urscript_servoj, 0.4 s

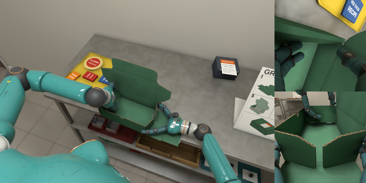R joints 33 45 -35 89 133 -54 -1, 444 -72 902, 6 99 -14, 100 -5 4, 126, tips 0 -80 143, 12 78 143, -12 77 144. L joints 74 51 -71 125 39 -91 -76, 476 122 931, 62 5 -78, 76 23 61, 63, tips 0 40 145, 12 -41 147, -12 -39 147. Torso joints 484. Base. Camera 25 -158 1633, 58 21 -79, 34 -94 0
servoj([0.5702, 0.7882, -0.6071, 1.5505, 2.3274, -0.9451, -0.0231]) # right
rq_move(0) # right
set_thumb([0.000, -0.080, 0.143]) # right
set_index([0.012, 0.078, 0.143]) # right
set_middle([-0.012, 0.077, 0.144]) # right
servoj([1.2903, 0.8840, -1.2465, 2.1825, 0.6733, -1.5855, -1.3272]) # left
rq_move(128) # left
set_thumb([0.000, 0.040, 0.145]) # left
set_index([0.012, -0.041, 0.147]) # left
set_middle([-0.012, -0.039, 0.147]) # left
set_torso([0.484])
set_base([0.000, 0.000, 0.0000])

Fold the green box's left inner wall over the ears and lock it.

servoj([0.6001, 0.8017, -0.5960, 1.4586, 2.3714, -1.0718, -0.0688]) # right
rq_move(1) # right
set_thumb([0.000, -0.061, 0.148]) # right
set_index([0.012, 0.068, 0.147]) # right
set_middle([-0.012, 0.060, 0.150]) # right
servoj([1.3004, 0.8374, -1.2396, 2.1689, 0.6787, -1.6362, -1.2775]) # left
rq_move(131) # left
set_index([0.012, -0.038, 0.146]) # left
set_base([0.000, 0.000, -0.0001])
